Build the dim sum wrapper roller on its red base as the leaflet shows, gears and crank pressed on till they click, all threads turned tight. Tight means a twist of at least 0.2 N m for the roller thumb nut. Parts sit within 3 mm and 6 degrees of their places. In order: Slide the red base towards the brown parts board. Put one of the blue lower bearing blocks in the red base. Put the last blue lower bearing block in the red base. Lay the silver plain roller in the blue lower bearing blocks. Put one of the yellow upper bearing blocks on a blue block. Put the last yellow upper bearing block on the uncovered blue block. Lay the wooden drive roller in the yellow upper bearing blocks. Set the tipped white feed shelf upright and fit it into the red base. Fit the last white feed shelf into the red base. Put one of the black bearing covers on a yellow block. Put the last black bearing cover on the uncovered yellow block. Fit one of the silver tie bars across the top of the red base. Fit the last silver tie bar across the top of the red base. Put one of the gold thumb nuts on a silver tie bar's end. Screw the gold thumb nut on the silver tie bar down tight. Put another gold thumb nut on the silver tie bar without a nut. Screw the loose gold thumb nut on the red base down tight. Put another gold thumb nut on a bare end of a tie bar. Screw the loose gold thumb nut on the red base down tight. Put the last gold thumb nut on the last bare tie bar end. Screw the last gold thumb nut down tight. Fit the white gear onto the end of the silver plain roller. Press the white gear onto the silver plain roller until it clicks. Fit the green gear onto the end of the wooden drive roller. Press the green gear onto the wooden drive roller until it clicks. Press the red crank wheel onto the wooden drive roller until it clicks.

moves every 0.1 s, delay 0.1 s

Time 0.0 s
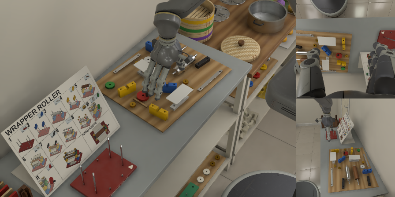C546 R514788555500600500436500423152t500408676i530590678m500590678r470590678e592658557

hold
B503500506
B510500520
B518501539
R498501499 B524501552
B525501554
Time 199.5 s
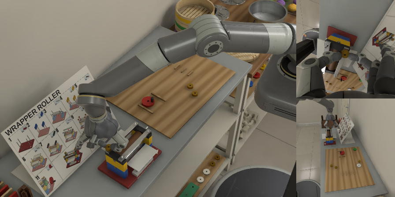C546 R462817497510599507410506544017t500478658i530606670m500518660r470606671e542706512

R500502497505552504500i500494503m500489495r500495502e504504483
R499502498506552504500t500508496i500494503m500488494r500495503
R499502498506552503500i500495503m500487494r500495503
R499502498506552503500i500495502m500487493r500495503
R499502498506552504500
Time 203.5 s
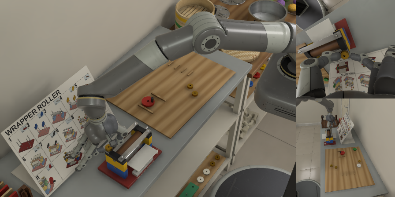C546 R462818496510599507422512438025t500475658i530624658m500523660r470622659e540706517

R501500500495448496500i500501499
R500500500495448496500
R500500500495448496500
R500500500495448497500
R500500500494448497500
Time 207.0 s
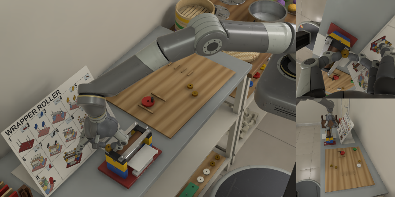C546 R462817497510599506407507535017t500477658i530603672m500517659r470602673e542706512

R500502497505552503500i500494503m500489495r500495503e505504483
R500502497506552503500
R499502497506552504500i500496502r500496501
R499502497506552504500
R499502498506552504500
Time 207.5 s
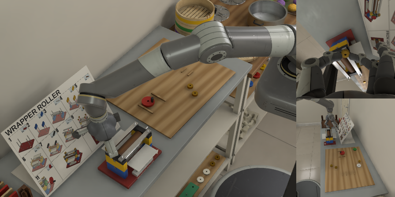C546 R462817497510599506469497595017t500478657i530597675m500519660r470596676e544707506

R499502499505552503500
R499502499505552503500t500507496m500486493r500499501
R499502499506552503500
R500502499506552503500
R500502500506552503500
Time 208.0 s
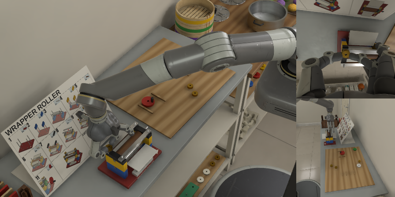C546 R462817496510599506571488570017t500479657i530596676m500520661r470595676e546711497

R500502500506552504500
R501502499506552504500
R501502499505550503500
R501502499503534502500
R501502499501514501500
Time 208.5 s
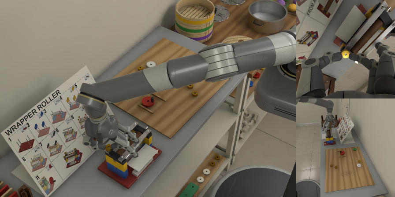C546 R462817496510599507599491492017t500479657i530596676m500519660r470594676e548715492

hold
hold
R500502499500497499500t500504498m500491496
R501502499499492499500t500501500m500498500
R501502500498474498500t500499500m500501500
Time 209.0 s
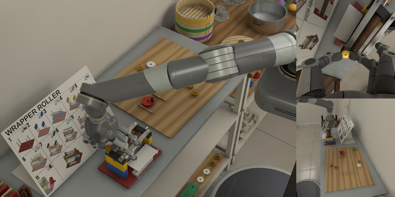C546 R462817496510599507599491488017t500479657i530596676m500519660r470594676e548716492

R500502500496456497500t500497500m500503500
R500502500495448496500t500496500m500504500
R500501502494447496500t500497500
R499500501494447497500m500502500
R500499501494448497500m500501500
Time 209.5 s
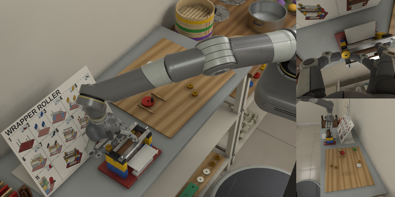C546 R462818496510599507566489574024t500475657i530596676m500523660r470594676e546711498

R500500500495448496500i500511494r500511494
R499499500495448497500i500514492r500515492
R499500500494448497500t500500501i500519489r500519489
R500500500494448496500i500513492r500516490
R500499500495448496500i500511492r500512491
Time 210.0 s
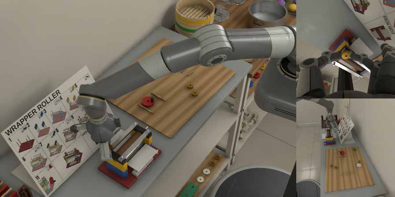C546 R462818496510599506483495598025t500475657i530611667m500523660r470610668e544708504

R500499500495448497500i500509493r500509493
R500500500495448497500i500508494r500507494
R500500500495448496500i500506495r500505496
R500500500494448496500r500504497
R500500500494449496500i500501499
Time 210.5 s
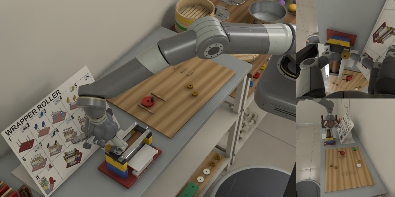C546 R461818496510599507408506538025t500475658i530623658m500523660r470623658e542707510

R500500500495449497500i500504496
R500500500495448497500i500505496
R501500499495448496500
R500499500495448496500
R500500500495448496500i500501499
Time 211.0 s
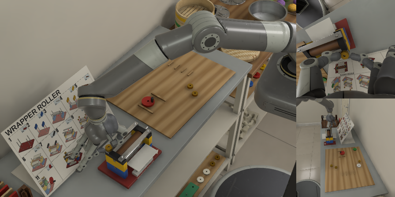C546 R462818496510599507419512443025t500475658i530624657m500523660r470625657e540706517

R501500500495448496500
R501500500494448497500
R501500500494448497500
R500500501495449497500
R500501500495448496500
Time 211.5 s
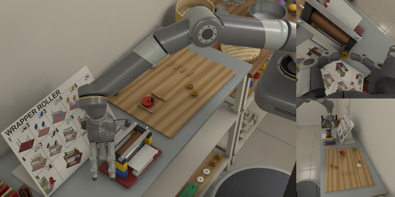C546 R462818496510599506505506400025t500475658i530625657m500523660r470625657e538706523

R501500500495449496500
R501500500495450497500
R501500501495451497500
R500500501495452497500
R500500501497468498500
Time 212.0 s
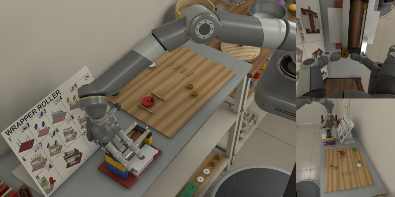C546 R462818496510599507585495447025t500475658i530625657m500523660r470625657e537707528

R500500500499488499500
hold
R500500500500500500500
hold
Rt500502500m500497500
R500499500500501500500t500505500m500495500
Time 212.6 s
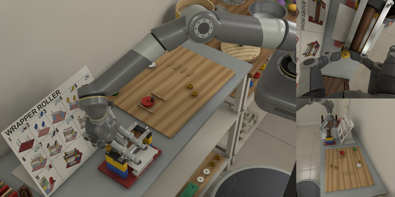C546 R462818496510599507594493466025t500475658i530625657m500523660r470625657e537708530

R500499500500502500500m500495500
R500500500500503500500t500504500m500495500
R501500500501504500500t500499500m500498499
R501500500502519501500t500501498i500497503m500494497r500498502
R500501500504537503500i500495504m500495497r500496503
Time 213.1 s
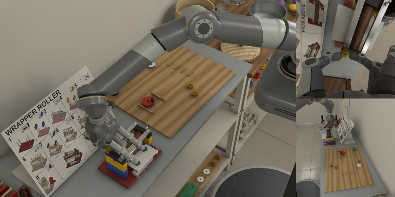C546 R462818496510599507591493458018t500477658i530625657m500519661r470625657e537708529

R500501500505547503500t500504498i500495505m500495498r500495504
R500500500505550503500r500496503
R500501500505551503500i500495504r500494505
R501501500505551504500i500496503r500494505
R501501500505552504500r500494505
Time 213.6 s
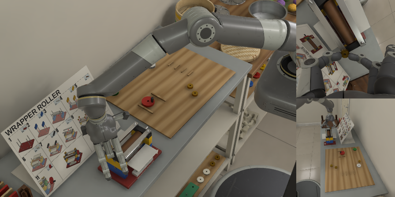C546 R461818496510599506513505401017t500477658i530617663m500517659r470617664e538707524

R501501500505552503500t500505498i500496503m500495499
R501501499505552503500t500506497i500495504m500495498r500497502
R501501499506552503500t500507497i500494504m500493498e504500486
R501501499506552503500
R501502499505552504500t500508496i500497502m500492497r500496502
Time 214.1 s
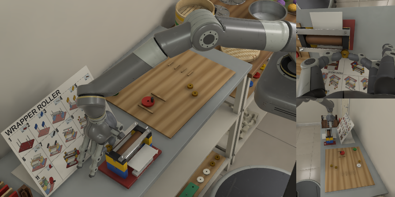C546 R461817496510599507430512429017t500477658i530611668m500517659r470612667e539707519

R501502498505552504500i500495503r500495503
R501502498505552503500t500509495i500494503m500491496r500494504
R501502498505552503500i500495503m500490496r500493504
R501502497506552503500t500510495i500494503r500493504
R501502497506552503500i500493504m500489495
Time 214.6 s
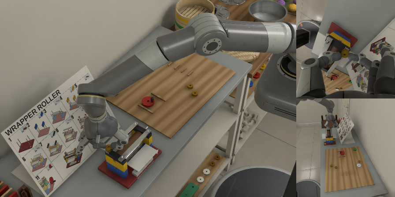C546 R462817497510599507405508532017t500477658i530604672m500517660r470603672e541707512

R500502497505551504500t500510495m500488495r500494503
R500502497505552504500i500494503
R499502497506552504500
R499502497506552503500i500497501r500496502
R499502498505552503500e505508483
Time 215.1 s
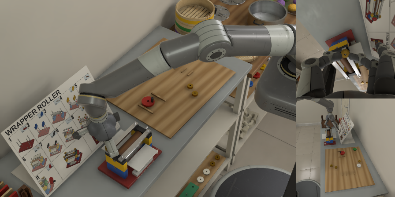C546 R462817497510599507466497594017t500478658i530596676m500518661r470598675e543707507

R499502498505551504500
R499502499506552504500
R500502499506552503500m500485492
R500502499506552503500
R500502499505552503500
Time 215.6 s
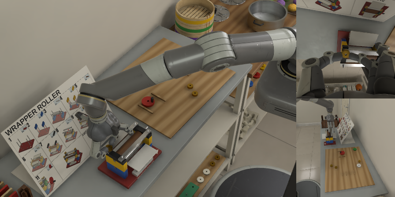C546 R462817496510599506560489579017t500479657i530595676m500519661r470595676e546710499

R500502499505552503500
R501502499506552503500
R501502499506552503500
R501502499504538503500
R501502499502517501500
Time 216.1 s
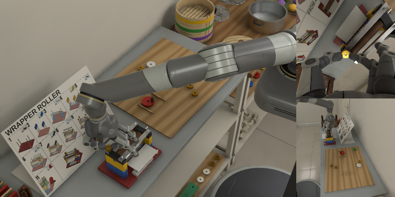C546 R462817496510599506599491494017t500479657i530595676m500519661r470595676e548715493

hold
hold
R501502499500497500500t500505498m500489495
R501502499499492499500t500501499m500497498
R501502499497475498500t500499500m500501500
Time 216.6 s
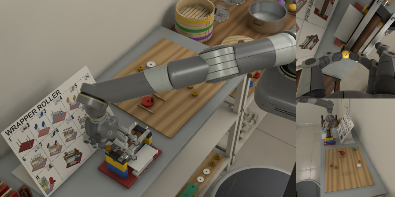C546 R462817496510599507599491490017t500479657i530595676m500519661r470595676e548716492

R501502500496456497500t500498500m500503500
R500502500495448496500t500496500m500504500
R500501501495447496500t500496500m500504500
R499500501494447497500m500503500
R500499500494448497500t500499500
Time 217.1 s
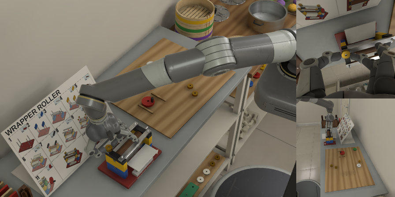C546 R462818496510599507574488567024t500476657i530595676m500523661r470595676e547712496

R500500501495448496500i500502499m500501500r500502499
R499500501495448496500i500515492r500515492
R499500501495448497500i500520489r500517491
R500499500494448497500i500520488m500499499r500516490
R501499499494448496500t500500501i500516489r500514490
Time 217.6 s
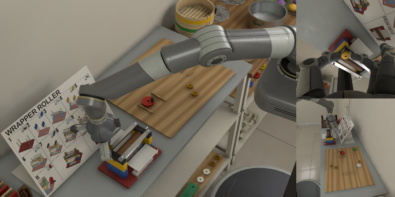C546 R462818496510599507483495598026t500475657i530610668m500524661r470609669e544709503

R499500500495448496500i500511491r500511492
R499500500495449497500r500511491
R500500500494449497500
R501500500495448496500i500502498
R500500500495448496500r500505496
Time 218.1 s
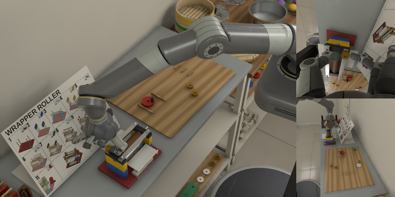C546 R462818496510599506408506539025t500475658i530624658m500523660r470621660e542707511

R500500499495448496500
R501499500495448496500r500504496
R501499500494448496500r500501499
R500500500494448497500
R500500500495449497500
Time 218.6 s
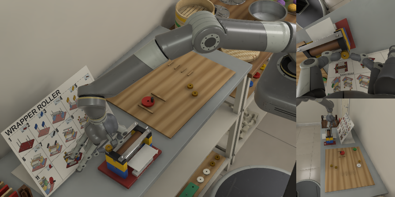C546 R462818496510599506419512443025t500475658i530624657m500523660r470625656e540706517

R501500500495449497500
R501500500495448496500
R500500500495448496500
R500500500495448496500
R501500500495448497500
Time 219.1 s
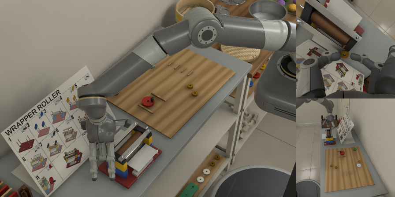C546 R462818496510599507515505401025t500475658i530624657m500523660r470625657e538707524

R501500501495449497500
R500500501495450496500
R500500500495451496500
R500500500495453497500
R501500501497468498500
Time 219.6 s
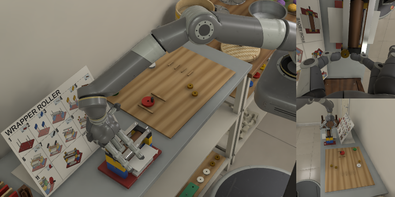C546 R462818496510599507585495447025t500475658i530624657m500523660r470625657e537708528

R501500501499487499500
hold
hold
R501499501500502500500t500505500m500495500
hold
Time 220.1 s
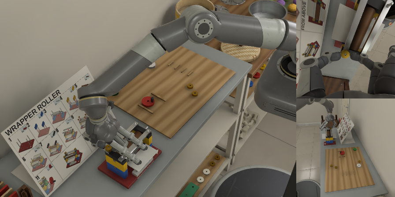C546 R462818496510599507593493465025t500475658i530624657m500523660r470625657e537708529

R501500501500503500500m500495500
R502500500500507501500t500499500m500495500
R502500500502523502500t500502498i500499501m500495498r500499501
R501501500504541502500i500497503r500497503
R500502500505549503500t500505498i500496504m500496498r500496503
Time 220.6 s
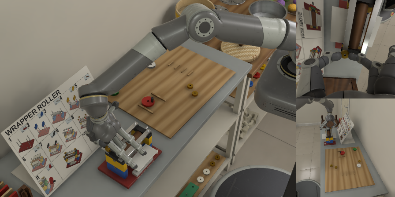C546 R462817496510599506581496442017t500477658i530624657m500517660r470625657e537707529

R500502500505550503500i500495504
R500501500505550503500i500498502
R500502500505550503500r500497502
R500502500506551503500i500498501
R500502501506552503500i500499500m500496499r500497503
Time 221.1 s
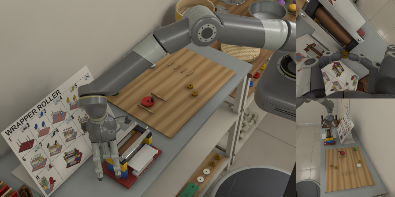C546 R462818496510599506499506400016t500477658i530621660m500517659r470620661e538706524

R500502501505552504500
R501502501505552504500t500505497i500498502m500494498r500498502
R501502501506553503500
R501502501506553503500t500506497i500496503m500493498r500498501
R501501501505553503500i500498502m500492497r500498502
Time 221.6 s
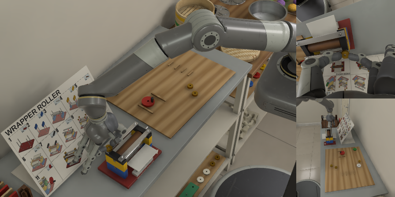C546 R462818496510599507415512449017t500478658i530618663m500517659r470617664e540706518

R502501501505553503500t500507496m500491497r500498502
R502502501506552503500t500507496i500498501m500490496r500497502e506501484
R502502501506552503500t500508496i500501499m500489496r500501499
R502502501506553504500
R502502501505553504500m500487494r500499500
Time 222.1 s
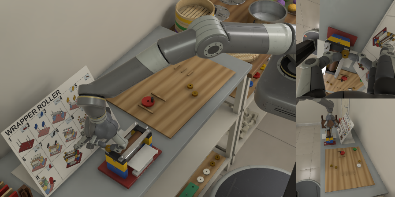C546 R462818497510599506411506545016t500478658i530613667m500518660r470615665e542706511

R502502501505553503500
R502502501506553503500t500509495i500503497m500485492r500496503
R502502501506553503500m500484492r500497502
R502502501506553503500
R502502501506553503500t500509495i500504497m500482490r500497502
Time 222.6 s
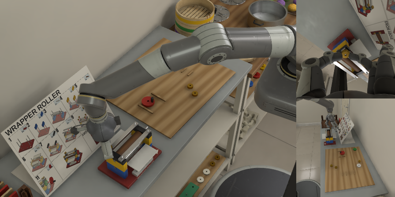C546 R462817497510599506491495599016t500479657i530612667m500519661r470612667e544708505

R502502501506553503500
R502502501505544503500t500510495i500504497m500480489r500498501
R501502501504531502500
R501502501503523501500t500512494m500479488r500498501
R501502501502522501500t500513494i500501499m500478487
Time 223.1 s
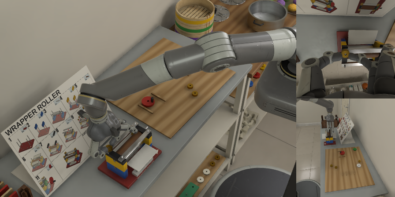C546 R462817496510599507564488576016t500479657i530613667m500518661r470608669e546710499

R501502501502522502500
R501502501503522501500t500514493m500477486r500498501
R501502501503522501500m500476485
R501503501502523501500t500515492i500503498m500475484r500497502
R501502501502523501500
